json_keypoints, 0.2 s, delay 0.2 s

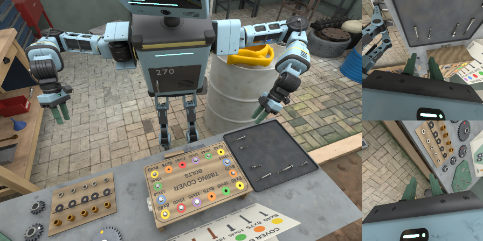R 344 -498 266, 43 0 -90, 89 -16 42, 33. L 361 365 171, 19 -47 -86, 97 -4 23, 32. Base. Camera 886 -35 838, -64 5 -77, 10 99 -2
{"right": {"points": [292.5, -498.5, 374.9, 320.0, -493.7, 255.2, 367.3, -502.2, 277.5]}, "left": {"points": [339.0, 421.3, 274.3, 386.7, 363.9, 176.8, 336.2, 366.1, 164.7]}, "base": [0.0, 0.0, 0.000]}

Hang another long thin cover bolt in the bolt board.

{"right": {"points": [292.6, -498.2, 375.1, 320.2, -493.5, 255.5, 367.4, -502.1, 277.7]}, "left": {"points": [332.5, 433.3, 185.9, 377.6, 370.2, 90.8, 326.7, 360.1, 87.5]}, "base": [0.0, 0.1, 0.000]}
